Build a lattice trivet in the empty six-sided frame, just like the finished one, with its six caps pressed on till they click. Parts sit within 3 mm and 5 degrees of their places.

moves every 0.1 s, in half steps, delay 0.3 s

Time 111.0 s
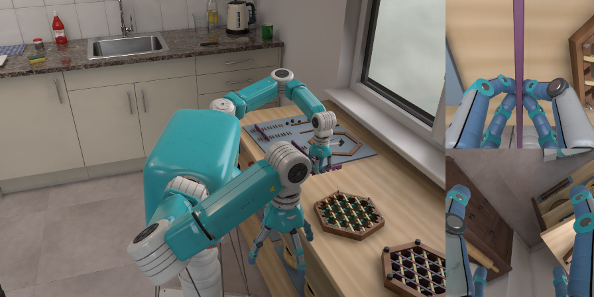C530 R527654411500600500590500543126t500427623i572500623m500572623r428500623e466634390 L590720571499600500581501441009t500511622i512500622m500488623r489500622e560655640

L540498378499552499500
L537496388499548499500
L529498405500540497500t500491495m500517489
L522504431500530497500
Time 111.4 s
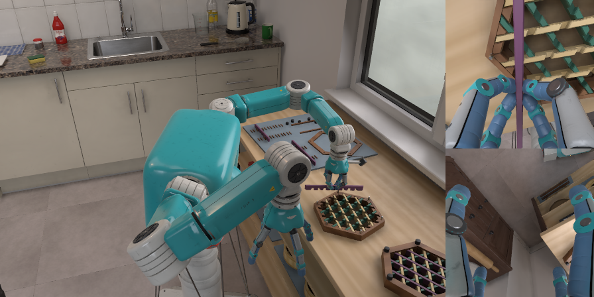C530 R527654411500600500590500543126t500427623i572500623m500572623r428500623e466634390 L599720544499600500552500414009t500511622i512500622m500488623r489500622e571658614

L515520457499520499500
L509528475499510499500
L502530491
L499522499
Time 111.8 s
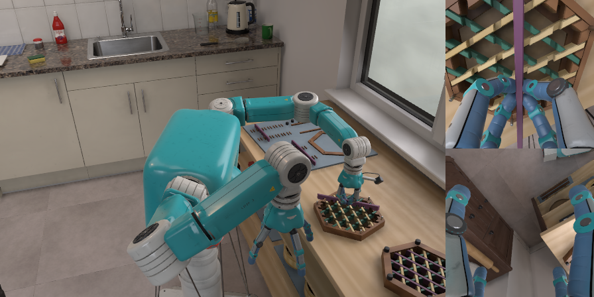C530 R527654410500600500590500543126t500427623i572500623m500572623r428500623e466634390 L603722531499600500534500406009t500511622i512500622m500489622r489500622e573661596

hold
L499500501
hold
hold
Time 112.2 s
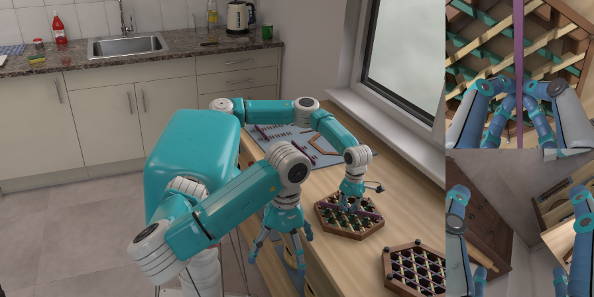C530 R527654411500600500590500543126t500427623i572500623m500572623r428500623e466634390 L604728530500600500533500406009t500511622i512500622m500489622r489500622e573664595

L499502501500500497500
L499508501
L499510501
L499508501
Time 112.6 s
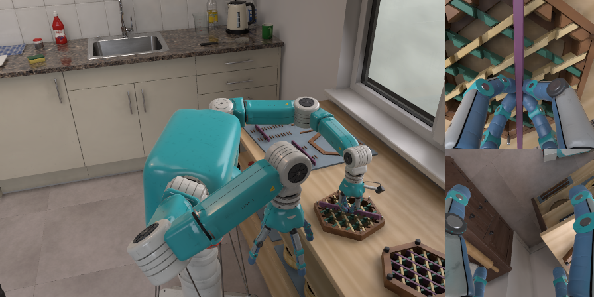C530 R527654410500600500590500543126t500427623i572500623m500572623r428500623e466634390 L604728530501600499533499406009t500511622i512500622m500489622r489500622e573664595

L500506500
hold
L496500502
L494500503
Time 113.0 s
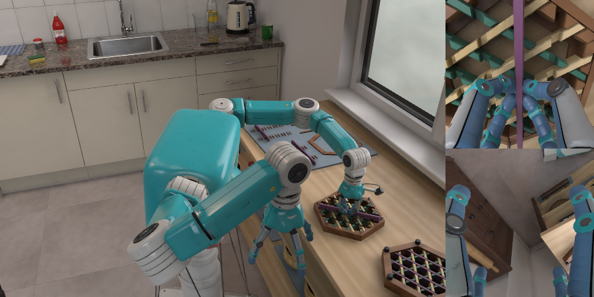C530 R527654411500600500590500543126t500427623i572500623m500572623r428500623e466634390 L604731530501600499533499406009t500511622i512500622m500489622r489500622e573665595

L496502502
L497502500501500501500
L499502499502500504500
L501500499
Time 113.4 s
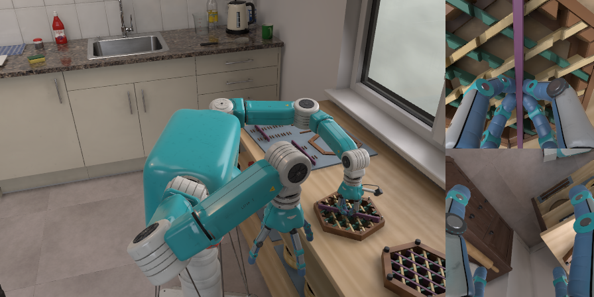C530 R527654411500600500590500543126t500427623i572500623m500572623r428500623e466634390 L603732531501600500533499406009t500511622i512500622m500489622r489500622e573666596

L503498500501500501500
L500496500
hold
hold
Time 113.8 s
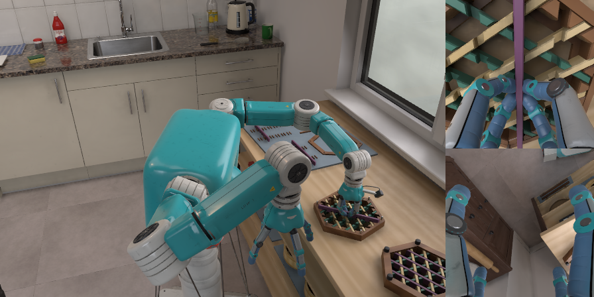C530 R527654411500600500590500543126t500427623i572500623m500572623r428500623e466634390 L604732530499600501533501406009t500511622i512500622m500489622r489500622e573666594

Lt500493496i488500493m500513493r512500493
Lt500498499i496500498m500505498r504500498
Lt500501500i501500500m500499500r499500500
Lt500502500i502500500m500498500r498500500
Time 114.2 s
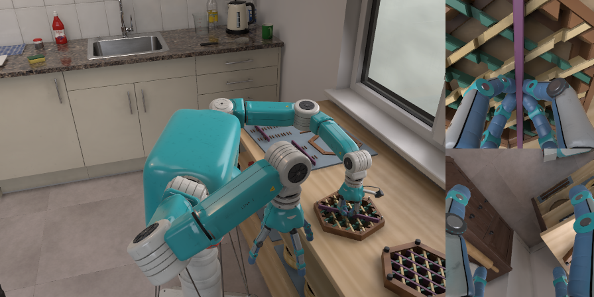C530 R527654411500600500590500543126t500427623i572500623m500572623r428500623e466634390 L604732530499600501533501406009t500511622i512500622m500489622r489500622e573666594

Lt500503500i503500500m500497500r497500500
Lt500504500i504500500m500496500r496500500
Lt500505500i505500500m500495500r494500500
hold
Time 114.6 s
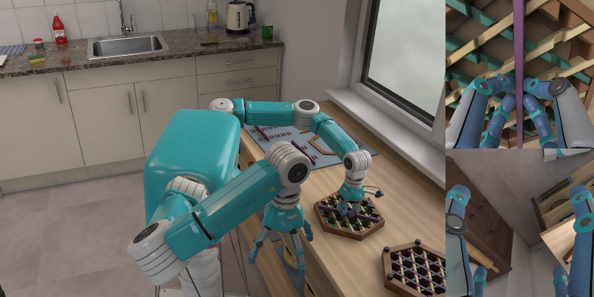C530 R527654411500600500590500543126t500427623i572500623m500572623r428500623e466634390 L604732530499600501533501406016t500514622i515500622m500485623r486500623e573666594

Lt500503501i503500501
hold
hold
hold
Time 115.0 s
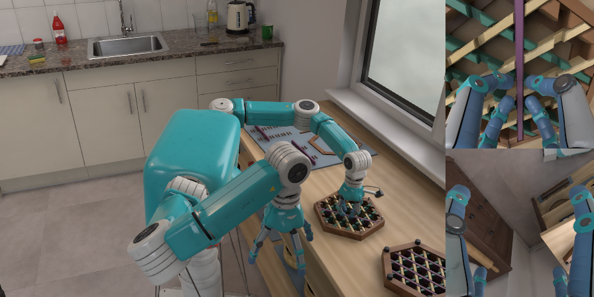C530 R527654411500600500590500543126t500427623i572500623m500572623r428500623e466634390 L604732530499600501533501406024t500519622i519500622m500481623r481500623e573666594

L499480501
L497462503
L495452514500502500500
L490456532500506500500
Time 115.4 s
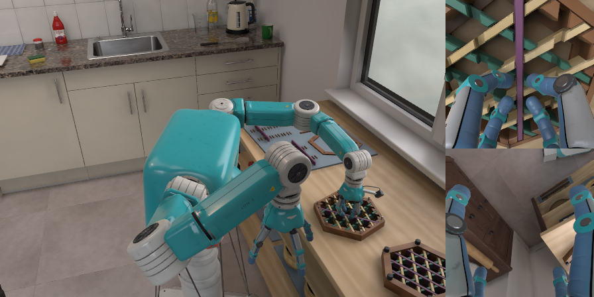C530 R527654411500600500590500543126t500427623i572500623m500572623r428500623e466634390 L604731531499600501533501406025t500520623i520500623m500481623r480500623e573666594

L483472558500512500500
L477488582500518500500
L473498605500522500500
L469498618500524500500
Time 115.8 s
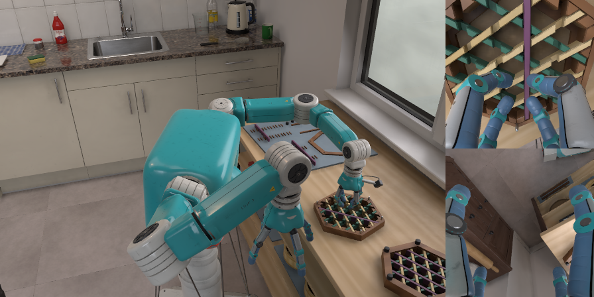C530 R527654410500600500590500543126t500427623i572500623m500572623r428500623e466634390 L602723537499600501529501404025t500520623i520500623m500481623r480500623e573660603

L465498625500526500500
L465498628500528500500e449482619
L467498626500528500500
L467496626500526500500
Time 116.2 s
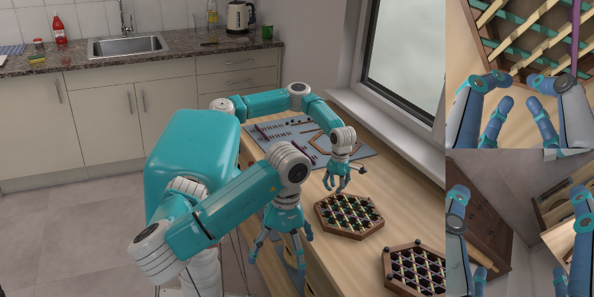C530 R527654411500600500590500543126t500427623i572500623m500572623r428500623e466634390 L595723565500600501509501400025t500520623i520500623m500481623r480500623e567659627

L468496625500526500500
L467498626500526500500
L467498626501526501500
L467498626501526501500
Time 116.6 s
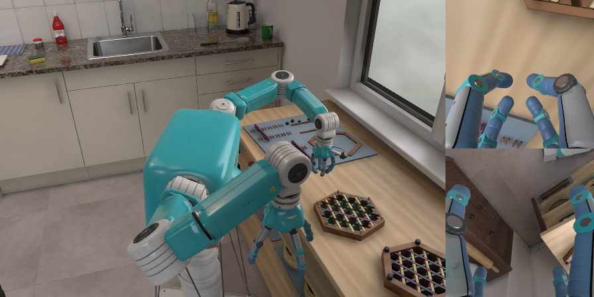C530 R527654411500600500590500543126t500427623i572500623m500572623r428500623e466634390 L588722593500600500488500401025t500520623i520500623m500481623r480500623e552655651

L467498623500528500500
L467498621500526500500
L471496606500522500500
L479498586500518500500
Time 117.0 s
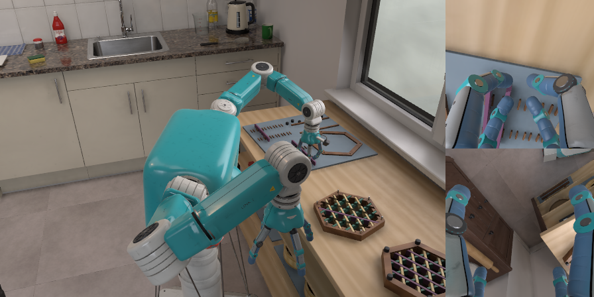C530 R527654411500600500590500543126t500427623i572500623m500572623r428500623e466634390 L580723620500600500469500405025t500520623i520500623m500481623r480500623e532651666

L486506557500514500500
L490512534501508499500
L495514514
L497514506
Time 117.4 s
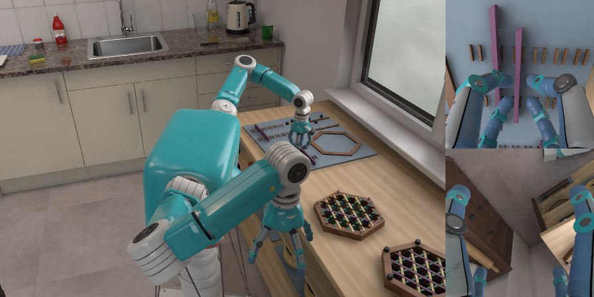C530 R527654411500600500590500543126t500427623i572500623m500572623r428500623e466634390 L576724636500600499458500409025t500520623i520500623m500481623r480500623e517646671

L500508500
hold
hold
hold
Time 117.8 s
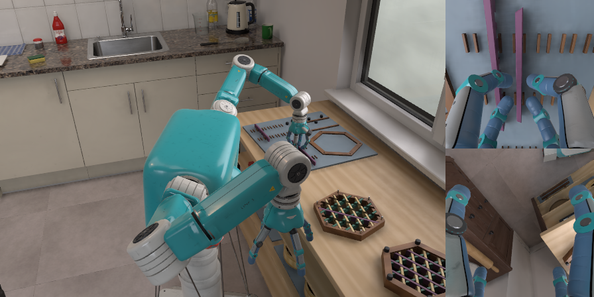C530 R527654411500600500590500543126t500427623i572500623m500572623r428500623e466634390 L576726638500600500457500410025t500520623i520500623m500481623r480500623e517647671

L500506503
L500516503
L500522503499498501500
L499524501
L500522500500500500500
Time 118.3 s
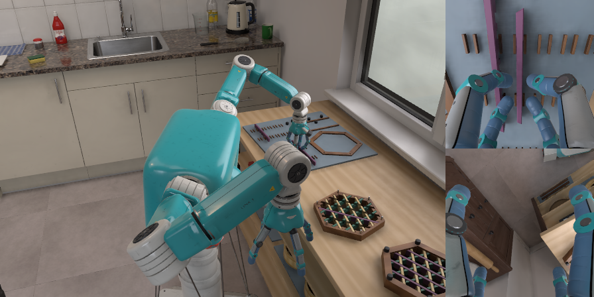C530 R527654411500600500590500543126t500427623i572500623m500572623r428500623e466634390 L576728638500600500457500410025t500520623i520500623m500481623r480500623e518647671

L500516500t500496500i496500500m500504500r503500500
L499508501t500495500i495500500r504500500
L499502501t500495500i495500500m500504500
Lt500495500i494500500m500505500r504500500
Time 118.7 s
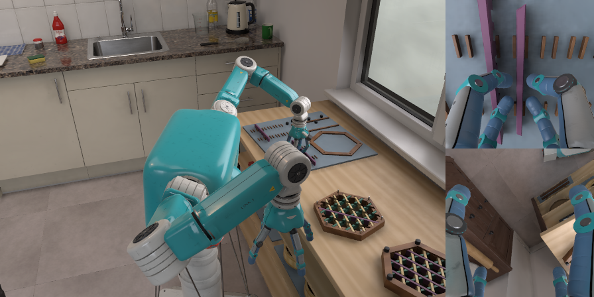C530 R527654411500600500590500543126t500427623i572500623m500572623r428500623e466634390 L576733638500600500458500409024t500519623i519500623m500481623r481500623e519649671

L499498499t500495500i494500500m500505500r504500500
Li494500500m500505500r504500501
Lt500500499i499500499m500500499r504500500
Lt500497499i496500499m500502499r501500500
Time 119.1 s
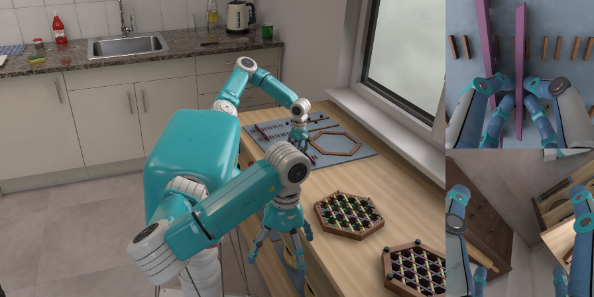C530 R527654411500600500590500543126t500427623i572500623m500572623r428500623e466634390 L576734638500600500458500409014t500513624i514500624m500486623r485500623e519649671

Lt500492497i490500495m500509496r507500496
L500496500t500488494i483500491m500516492r513500492
L500480500t500486492i479500488m500519489r517500490
L500462497i480500488
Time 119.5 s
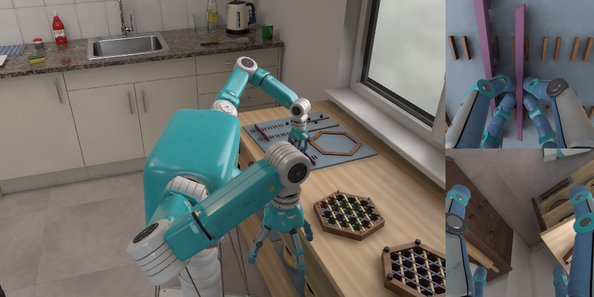C530 R527654411500600500590500543126t500427623i572500623m500572623r428500623e466634390 L576734638500600500458500409012t500512624i512500624m500487623r487500623e519649671

L505444483500496500500m500517490
L512438465500490500500
L521452441500484500500
L531472418500480500500e562506476
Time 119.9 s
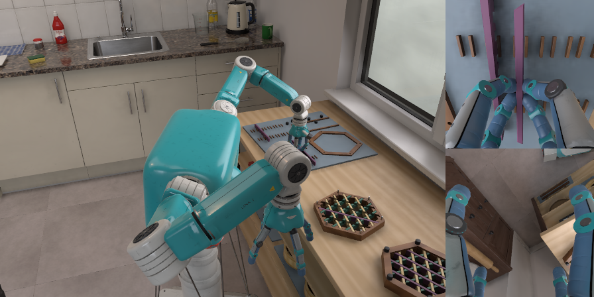C530 R527654411500600500590500543126t500427623i572500623m500572623r428500623e466634390 L577727636500600500459500409009t500511623i511500623m500489623r488500622e518647671

L540488399500476500500e587518463
L545494384500472500500e597522453
L543500380500470500500
L545498379500470500500
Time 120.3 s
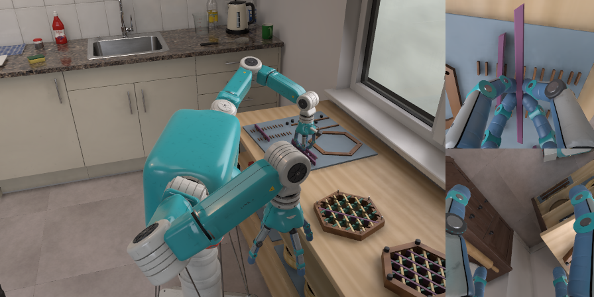C530 R527654410500600500590500543126t500427623i572500623m500572623r428500623e466634390 L585720616500600500475500403009t500511623i511500623m500489623r488500622e530649666

L546496380500468500500
L546496380500468500500
L546496380499470499500
L545498382499470499500
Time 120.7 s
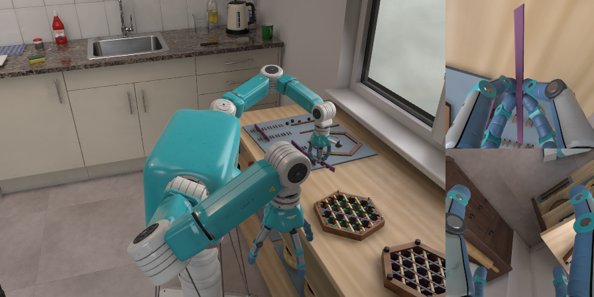C530 R527654410500600500590500543126t500427623i572500623m500572623r428500623e466634390 L594720593500600501495501400009t500511623i511500623m500489623r488500622e552654651

L544498383499470499500e555508394
L542496385500472500500
L536496400501476499500
L530500419500480497500
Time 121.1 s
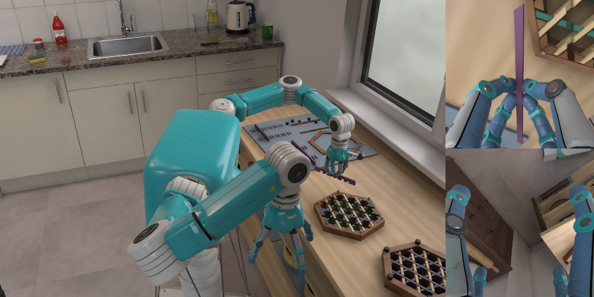C530 R527654411500600500590500543126t500427623i572500623m500572623r428500623e466634390 L605720564500600500521500402009t500511623i511500623m500489623r488500622e567658628

L521512447499486499500
L511526470499492499500
L505530486
L501526496
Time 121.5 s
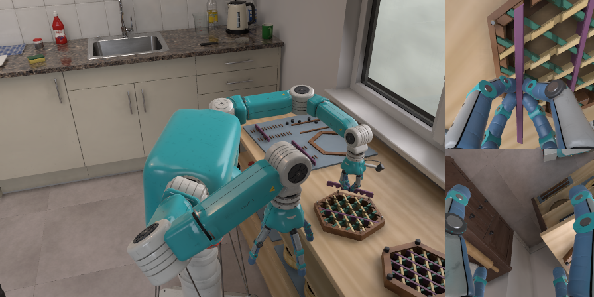C530 R527654410500600500590500543126t500427623i572500623m500572623r428500623e466634390 L611721549500600501533501405009t500511623i511500623m500489623r488500622e572660610

L499514501
Lm501516491r515501492
L499498501
hold
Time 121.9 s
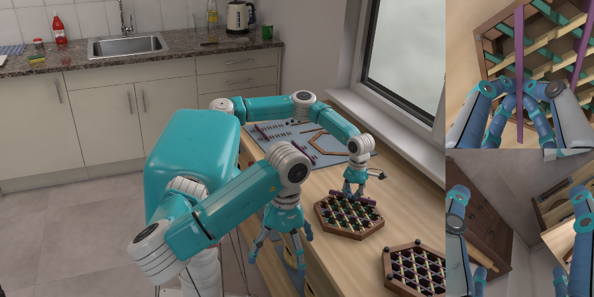C530 R527654411500600500590500543126t500427623i572500623m500572623r428500623e466634390 L612727548501600500534500406009t500511623i511500623m500489623r488500622e572663607

Li480501488m501516491r515501492
L497502500498500493500i480501488m501516491r515501492
L497508500495502488500i480501488m501516491r515501492
L497510500497502489500i480501488m501516491r515501492
